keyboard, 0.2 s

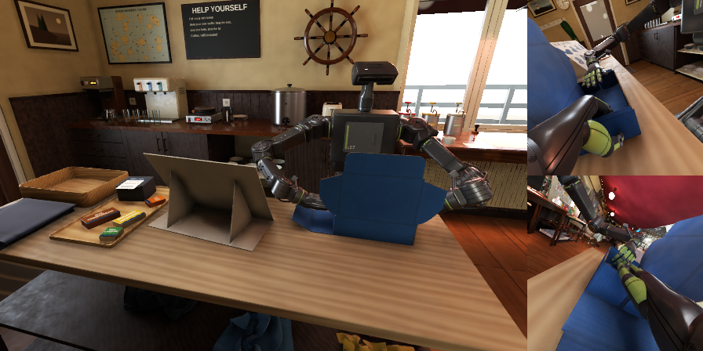R 248 512 870, 48 87 -3, 83 -47 -29, 28, tips 49 105 75, 27 143 97, 4 153 102, -18 144 98, -41 125 83. L 492 485 824, -14 91 38, 96 22 -18, 15, tips 16 -35 122, 21 -64 125, 4 -67 125, -12 -74 122, -27 -73 109. Base. Camera 518, 0 36 93, 100 1 0

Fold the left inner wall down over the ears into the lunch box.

R> thumb 0 1 0 little 0 -2 1 L> x14 thumb 0 -3 -2 index 0 2 -1 middle 1 1 0 ring 0 2 -1 little 0 2 0
